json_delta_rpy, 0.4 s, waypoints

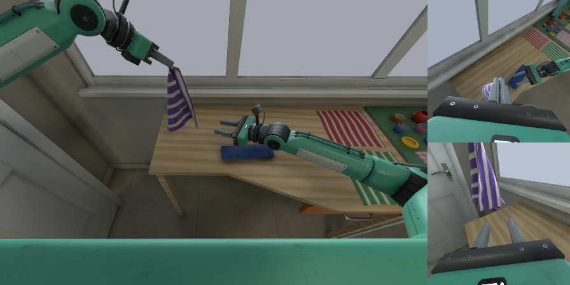R 578 -27 915, 45 86 -26, 89 -45 4, 40. L 613 130 1148, 43 -56 -71, -79 -62 1, 2. Base. Head 0 52. Camera 130 0 1394, 61 0 -79, 0 -100 0

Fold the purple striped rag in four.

{"right": {"position": {"x": -9.6, "y": 4.9, "z": 9.5}, "rotation": {"roll": 3.8, "pitch": -1.4, "yaw": -8.1}}, "left": {"position": {"x": 2.6, "y": -3.6, "z": 4.0}, "rotation": {"roll": 0.4, "pitch": -0.2, "yaw": 11.4}, "grip": 0.00}, "base": {"forward": 0.1, "left": -0.1, "turn_left": 0.0}}
